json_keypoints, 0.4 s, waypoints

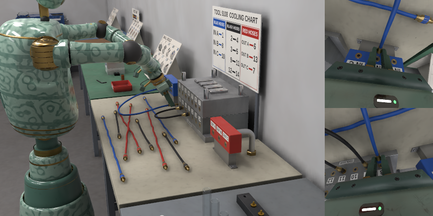R 589 -6 67, 44 -2 -90, 2 100 -2, 14. L 591 207 87, 43 -1 -90, 2 100 0, 14. Base. Camera 128 -1771 656, 22 92 -32, 97 -24 -4
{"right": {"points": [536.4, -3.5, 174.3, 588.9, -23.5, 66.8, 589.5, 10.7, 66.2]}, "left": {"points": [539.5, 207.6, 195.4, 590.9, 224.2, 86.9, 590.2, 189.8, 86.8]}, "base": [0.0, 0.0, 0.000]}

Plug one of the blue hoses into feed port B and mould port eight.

{"right": {"points": [540.4, -6.6, 172.4, 592.2, -18.7, 64.4, 592.3, 1.8, 64.1]}, "left": {"points": [541.7, 209.4, 196.5, 592.7, 218.8, 87.9, 592.4, 198.8, 87.8]}, "base": [-0.1, 0.0, 0.000]}
